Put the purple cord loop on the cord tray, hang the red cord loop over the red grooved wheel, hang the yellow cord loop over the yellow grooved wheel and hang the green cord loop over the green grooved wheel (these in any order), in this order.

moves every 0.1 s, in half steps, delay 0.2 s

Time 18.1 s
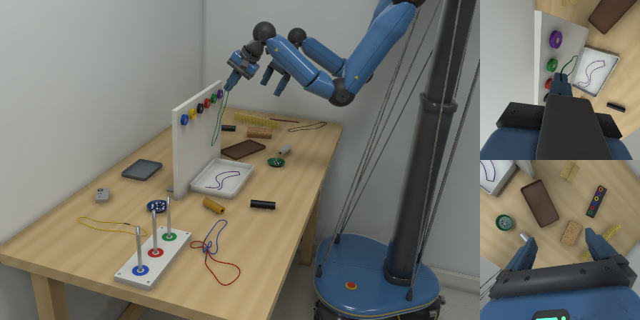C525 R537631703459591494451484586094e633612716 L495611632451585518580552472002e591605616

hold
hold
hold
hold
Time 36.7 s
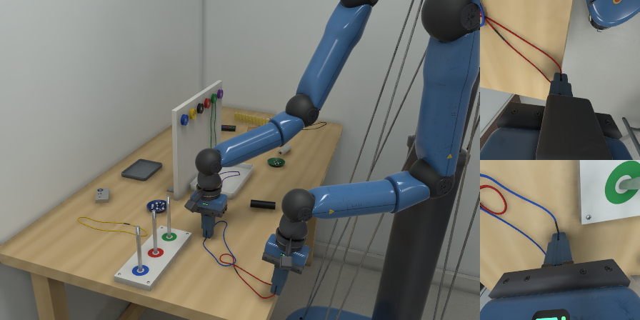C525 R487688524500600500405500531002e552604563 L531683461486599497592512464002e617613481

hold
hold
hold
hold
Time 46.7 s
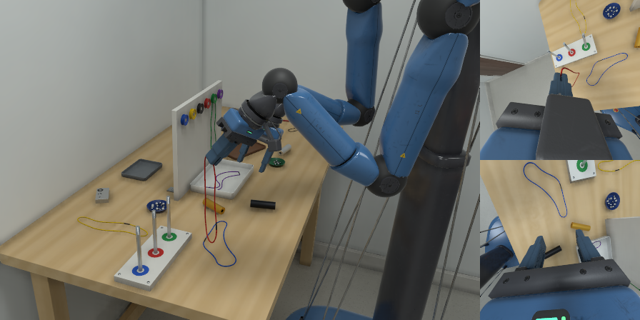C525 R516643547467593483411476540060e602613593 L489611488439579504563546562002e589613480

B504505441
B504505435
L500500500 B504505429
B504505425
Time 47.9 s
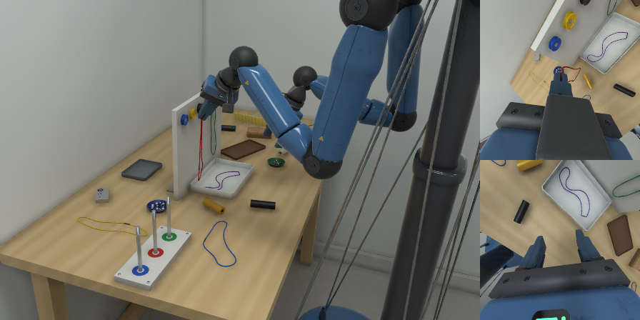C525 R535643596464593504450476583060e633613584 L479611561452579538587546515002e556613500

B503505441
R500500500 B503504448
B503503456
B502503464
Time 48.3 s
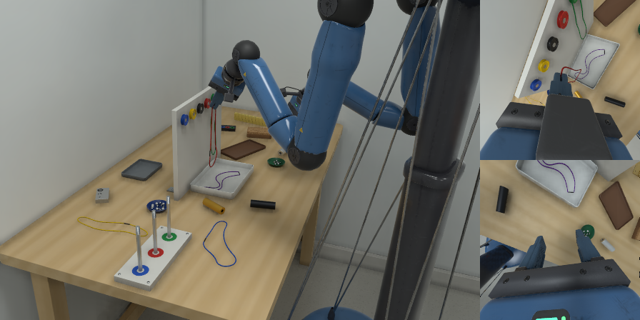C525 R549643610466593513470476593060e641613577 L487611590462579548589546495002e548613511

B501502472
B501501482
B501501491
hold
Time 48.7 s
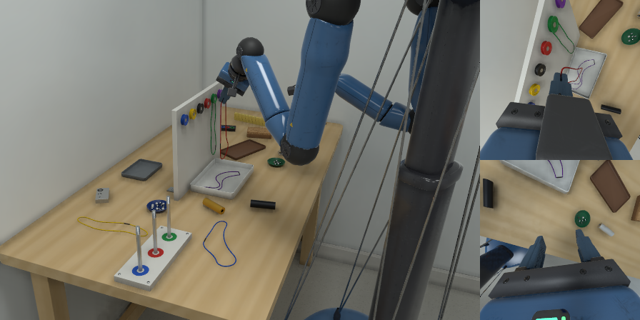C525 R558643616467593517481476595060e645613572 L493611603468579552587546484002e545613518

hold
hold
hold
hold
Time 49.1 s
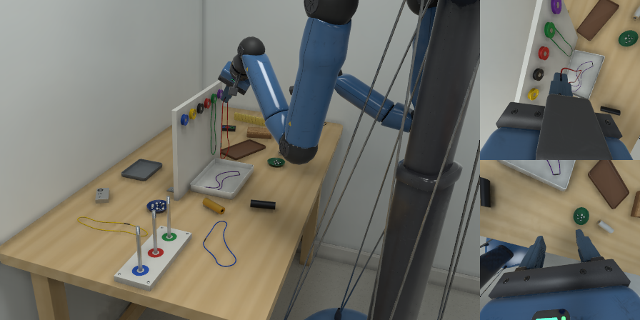C525 R559643617468593517483476596060e645613572 L494611605469579553587546483002e545613519

L497500510494498504500
L494500520488498505500
L493500523483496507500
L492500525478494511500
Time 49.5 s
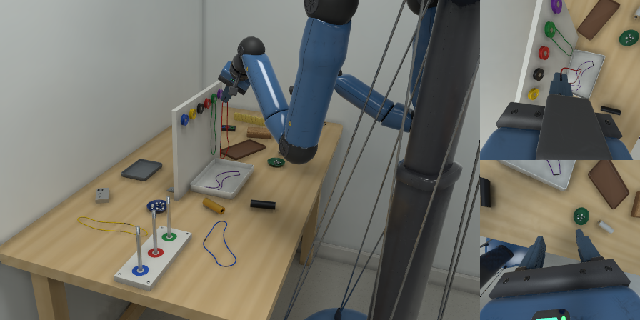C525 R559643617468593517483476596060e645613572 L494611605468579551587547483002e544613520

L491498527476494512500
L491498527473492513500
L494498524476492512500
L495498522479494510500
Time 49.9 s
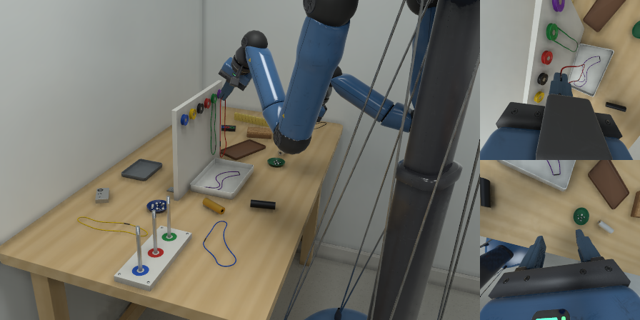C525 R559643617468593517483476596060e645613572 L493611610461583540584550479002e541610531

L494498520483496507500
L494500515487498507500
L495500511493498505500
L496498507
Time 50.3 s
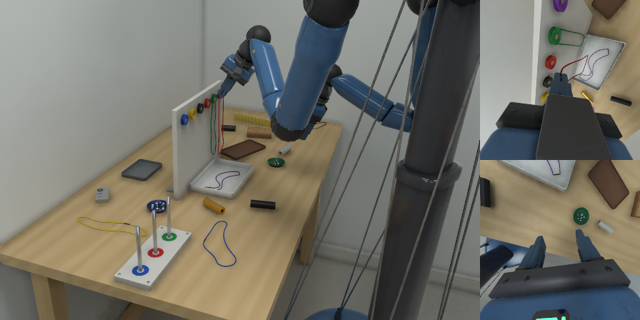C525 R559643617468593517483476596060e645613572 L491611616452585521581552474002e540606541

hold
hold
hold
hold
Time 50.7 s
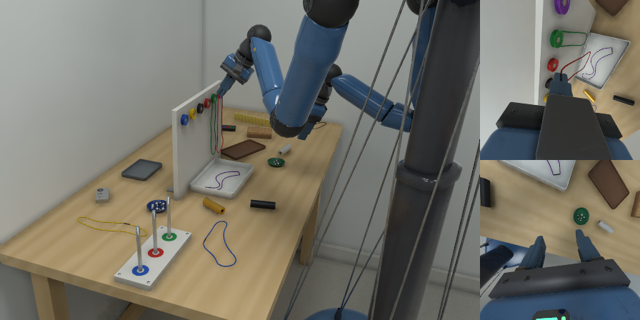C525 R559643617468593517483476596060e645613572 L490611618450585518580553473002e540605544

hold
hold
hold
hold
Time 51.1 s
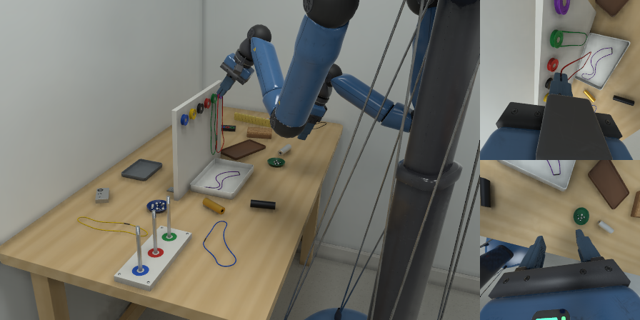C525 R559643617468593517483476596060e645613572 L490611618450585518580553473002e540605544

hold
hold
hold
hold
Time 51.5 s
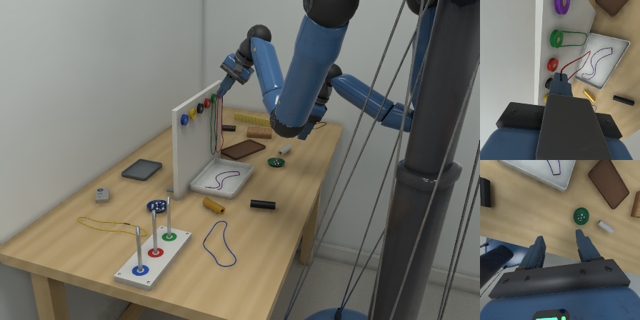C525 R559643617468593517483476596060e645613572 L490611618450585518580553473002e540605544

hold
hold
hold
hold
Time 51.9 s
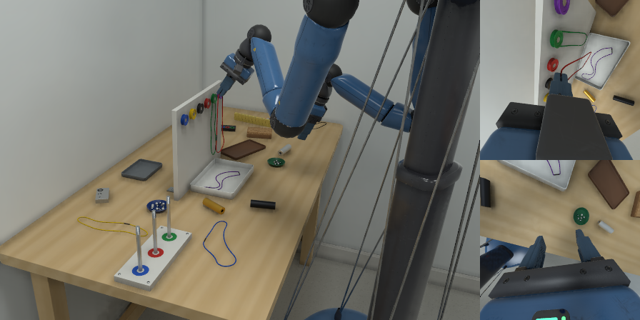C525 R559643617468593517483476596060e645613572 L490611618450585518580553473002e540605544

hold
hold
hold
hold
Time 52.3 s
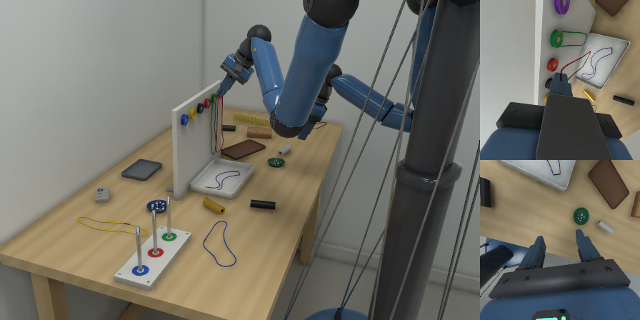C525 R559643617468593517483476596060e645613572 L490611618450585518580553473002e540605544

hold
hold
hold
hold
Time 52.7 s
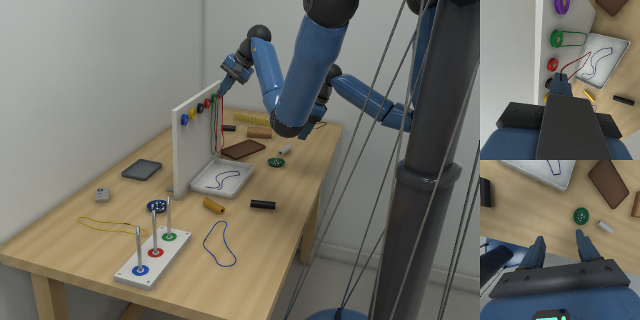C525 R559643617468593517483476596060e645613572 L490611618450585518580553473002e540605544

L487500504
L472500510498500499500
L467502512
L467500512
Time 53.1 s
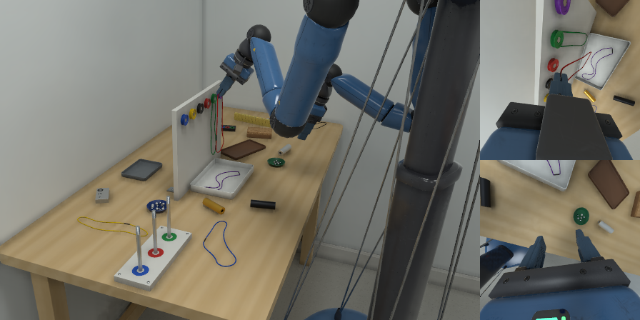C525 R559643617468593517483476596060e645613572 L489611618450585518580553473002e539605544

L469500511499502502500
L475500510
L481500506
L487500504
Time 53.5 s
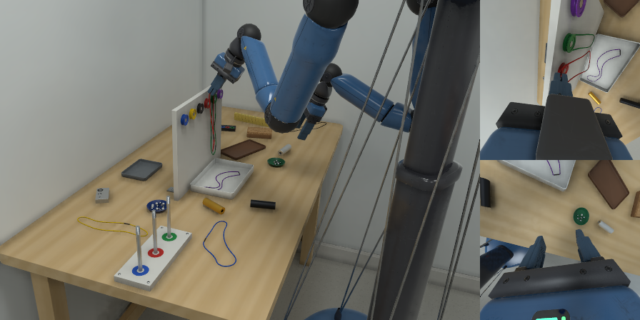C525 R559643617468593517483476596060e645613572 L482611621450585517580553472002e536603547

hold
hold
hold
hold
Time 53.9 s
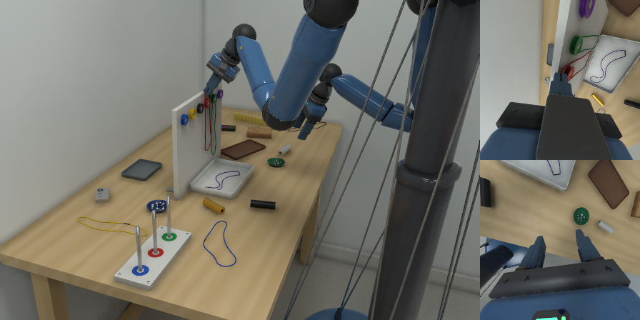C525 R559643617468593517483476596060e645613572 L479611622450585517580553471002e535602548

hold
hold
hold
hold
